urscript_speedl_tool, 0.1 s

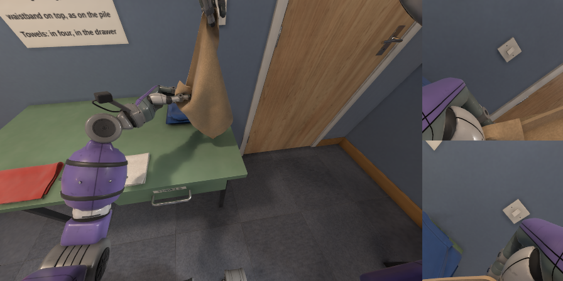R -3 48 386, 24 96 17, -16 -14 98, 0, tips 14 38 126, 19 51 126, 4 50 126, -12 47 122. L -76 223 375, 99 3 16, 16 0 -99, 0, tips 14 -39 125, 20 -52 126, 3 -51 126, -12 -45 121. Base. Head -9 49. Camera 1244, 0 75 66, 100 0 0

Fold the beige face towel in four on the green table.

speedl(in_tool([0.000, 0.000, 0.000, 0.00, 0.00, 0.00]), a=5) # right
rq_move(255) # right
set_thumb([0.000, 0.000, 0.000]) # right
set_index([0.000, 0.000, 0.000]) # right
set_middle([0.000, 0.000, 0.000]) # right
set_ring([0.000, 0.000, 0.000]) # right
speedl(in_tool([0.000, 0.000, 0.000, 0.00, 0.00, 0.00]), a=5) # left
rq_move(255) # left
set_thumb([0.000, 0.000, 0.000]) # left
set_index([0.000, 0.000, 0.000]) # left
set_middle([0.000, 0.000, 0.000]) # left
set_ring([0.000, 0.000, 0.000]) # left
set_base([0.000, 0.000, 0.00])
set_head([0.00, 0.00])
